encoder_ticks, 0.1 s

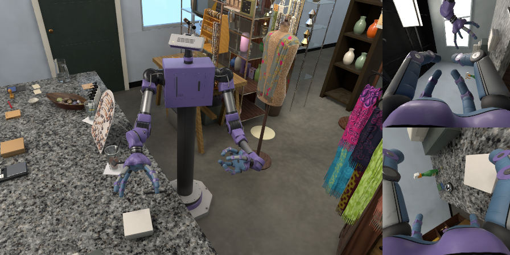R joints 47 12 77 36 -81 -115, 896 -359 219, 83 0 -56, -40 71 -59, 195, tips 0 -123 171, 123 0 170, 0 123 170, -123 0 171. L joints 24 9 70 149 -89 -28, 695 112 187, 28 -86 43, -49 -51 -71, 44, tips 0 32 179, 31 0 178, 0 -32 179, -32 0 179. Camera 1825 -284 1209, -81 14 -57, 16 99 3
2581,2183,2927,2455,1125,742,195,0,-123,171,123,0,170,0,123,170,-123,0,171,2326,2149,2841,3747,1035,1730,44,0,32,179,31,0,178,0,-32,179,-32,0,179

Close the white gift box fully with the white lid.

done
